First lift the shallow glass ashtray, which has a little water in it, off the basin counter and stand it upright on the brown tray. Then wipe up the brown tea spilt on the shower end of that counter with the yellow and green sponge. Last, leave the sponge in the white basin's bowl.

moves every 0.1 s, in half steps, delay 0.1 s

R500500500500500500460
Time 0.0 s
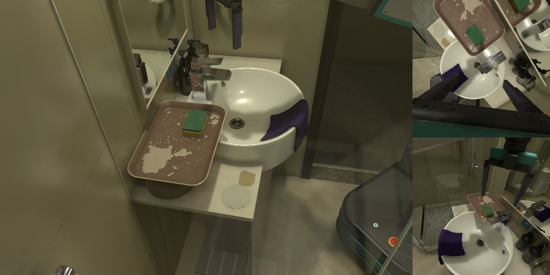C546 R499659506500600500449500586128e522597501

R500504494500498500460
R503508484500496500460
R507516468500490502460
R510526449502482502460
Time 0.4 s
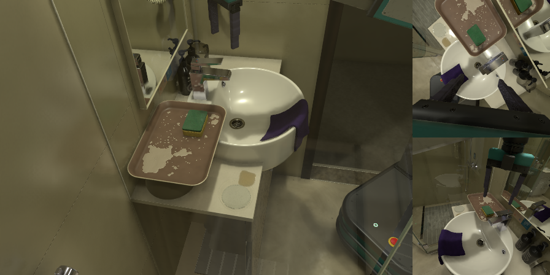C546 R499661502499600500446500584088e523599498

R516538429502476502460
R517546411502472504460
R520552405502468504463
R520554403502466504500
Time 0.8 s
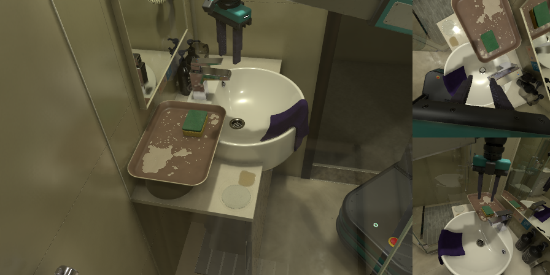C546 R503671485497600501430497571035e529607482

R520552401502468504500
R520552401502468504500
R520552401502468504500
R520552401502468504500
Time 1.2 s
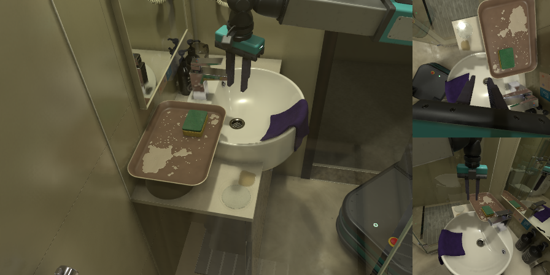C546 R507681466494600502417494555035e534615468

R520552401502468504500
R520552401502466504500
R520552401500466504500
R520552401500468504500
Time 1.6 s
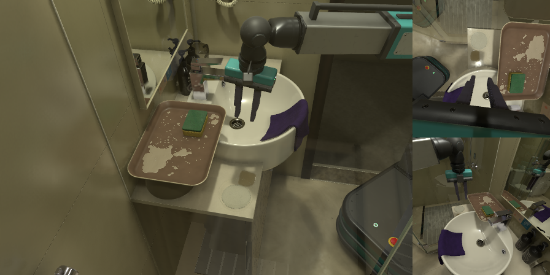C546 R511693443490599502405490530035e543628445

R520552403502468504500
R520552403502468502500
R515558413502472502500
R510568431500476504500
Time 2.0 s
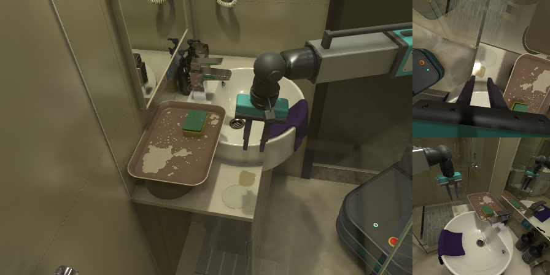C546 R515703425488599501401488510035e547635433

R502578452500484502500
R496584470500490500500
R493574483
R495552494
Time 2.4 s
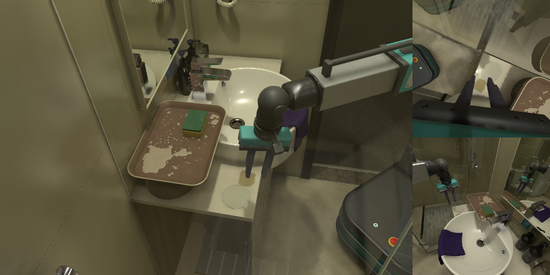C546 R515722415487599500401487499035e548652423

R496526500498500502500
hold
R500500500
hold
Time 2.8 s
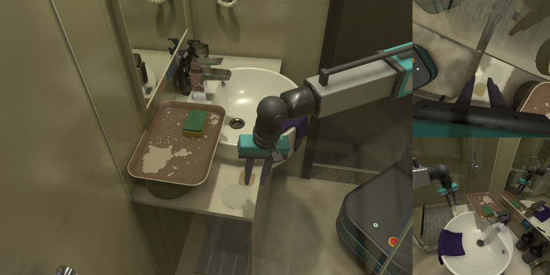C546 R514725415486599500401486499035e548655423

R500500500
R500502500
R498510500
R496520500
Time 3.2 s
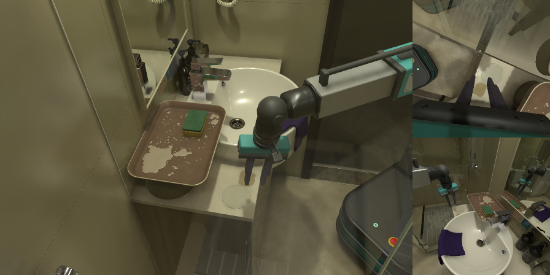C546 R514726415486599499401486499035e548656423

R496532500
R494542500
R492548499
R492546499
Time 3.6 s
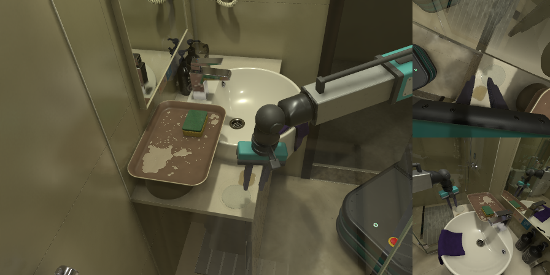C546 R513733415486599499401486499035e547661423

R496536500
R496522498
hold
R500502500
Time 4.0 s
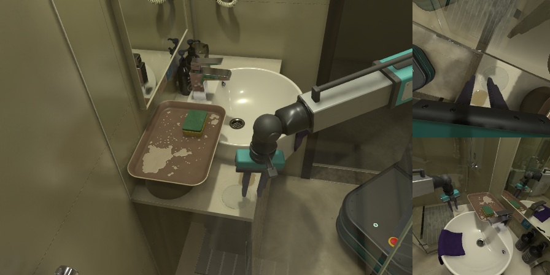C546 R512740415486599500401486499035e546668423

R500500500500500500465
hold
R500502500
hold
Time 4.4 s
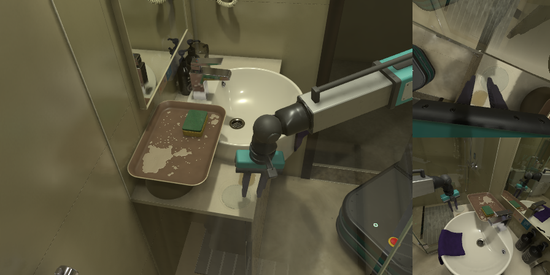C546 R512740415486599500401486499023e545668423

hold
hold
hold
hold
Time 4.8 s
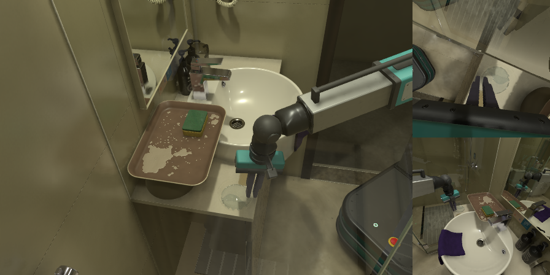C546 R512740415486599500401486499009e545668423

hold
hold
hold
R500498500
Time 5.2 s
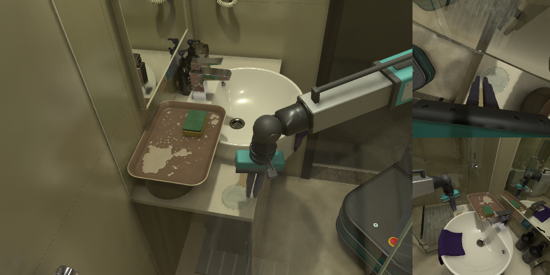C546 R512740415486599500401486499009e545668423

R500492500
R500480500
R500462500
R500448502
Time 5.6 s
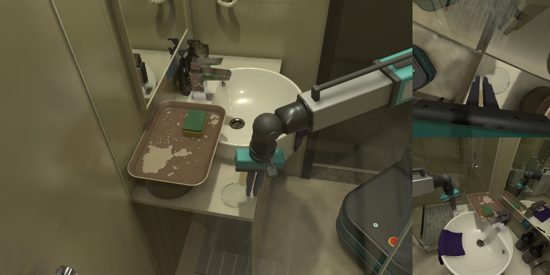C546 R512737415486599500401486499009e545667423

R500432504
R502422504
R500418502
R500418500
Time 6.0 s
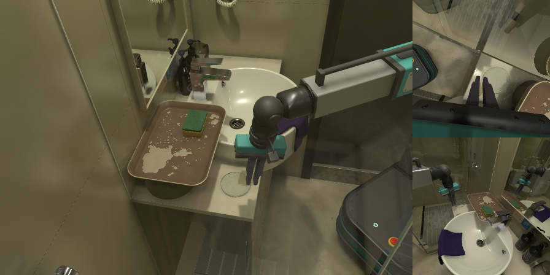C546 R512723415486599499401486499009e546655423

R500426500
R500436500
R500454500
R500472500
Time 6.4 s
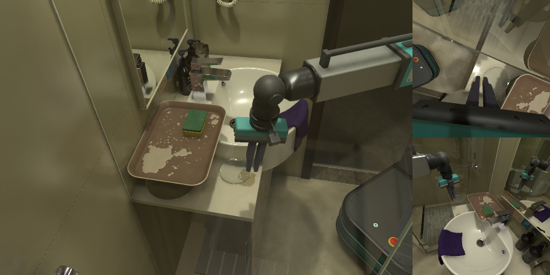C546 R512708415486599500401486499009e546640423

hold
hold
R500498500
hold
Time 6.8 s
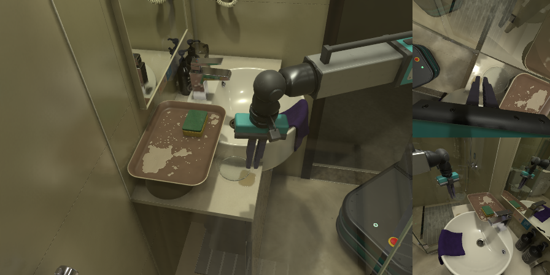C546 R512706415486599500401486499009e546639423

hold
R494498503
R485498509
R471498516
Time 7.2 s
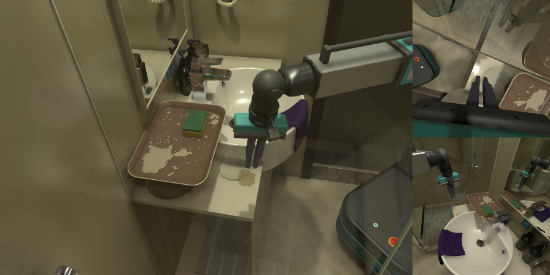C546 R511706416486599500401486499009e544639424

R456498522
R441500531
R433500537
R429498538
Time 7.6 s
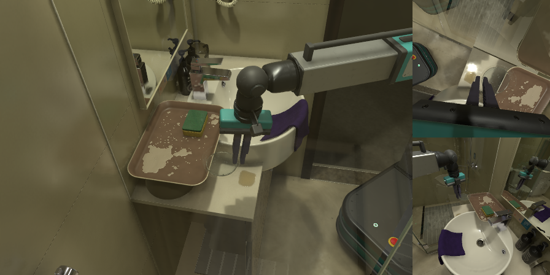C546 R501707421487599499401487499009e537639427

R429498538
R429498538
R429498538
R431498536
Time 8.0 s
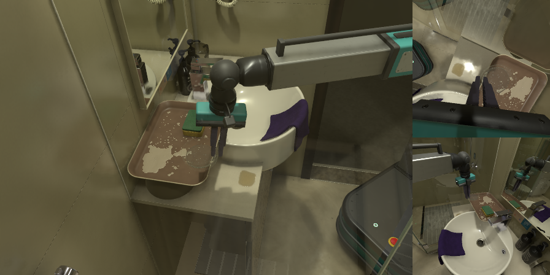C546 R486707430487599499401487499009e522639434

R437500533
R452504526
R464510519
R479520512
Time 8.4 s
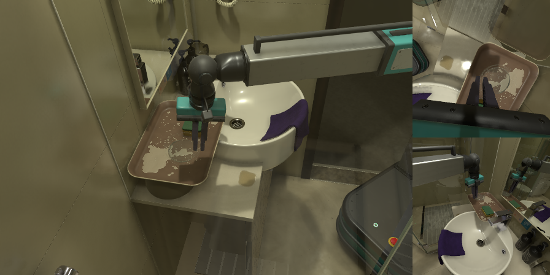C546 R474708436487599499401487499009e509639440

R490530505502500502500
R498534502
R500528500
R500520500
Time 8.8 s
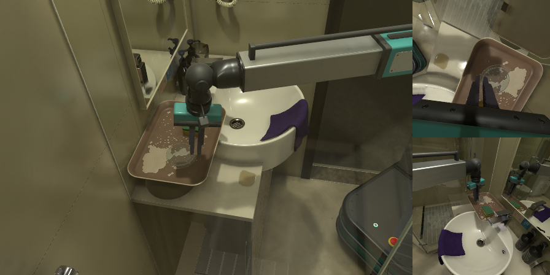C546 R472714437486599500401486499009e506645441

R500516500500500500521
hold
R500502498
hold
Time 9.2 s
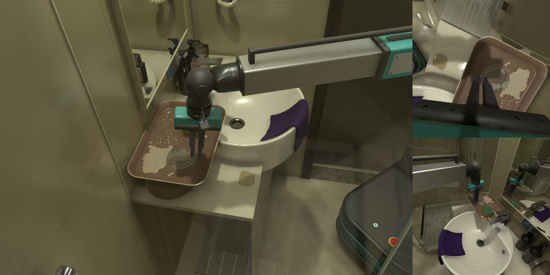C546 R472717437486599500401486499010e506648441

hold
hold
hold
hold
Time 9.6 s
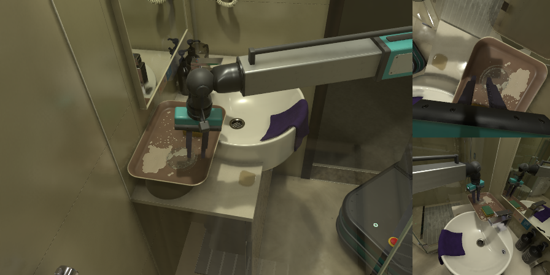C546 R472717437486599500401486499030e506648441

hold
hold
hold
R502488500
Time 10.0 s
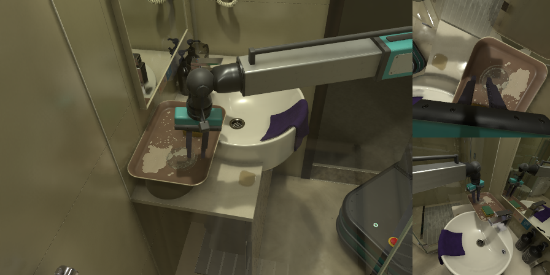C546 R472717437486599500401486499030e506648441

R504474502
R506456504
R507448509498502498540
R505454518498504498540
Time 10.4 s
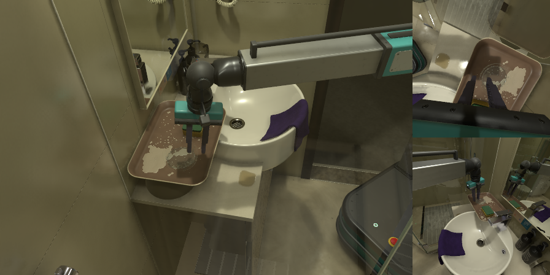C546 R473710438486599500401486499030e507644441

R501470536500508496540
R497486558501512492540
R494496578499516490540
R492502594499520490535
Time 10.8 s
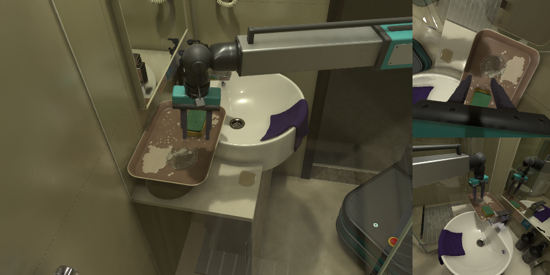C546 R473705449491600500401491508070e504637452

R492504600499522490500
R493502590499520490500
R494502574499516490500
R496502550500510494500
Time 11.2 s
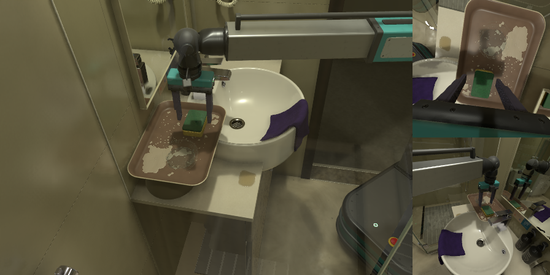C546 R471705468499600500402499522090e497637469

R497502532500506496500
R499500514
hold
hold
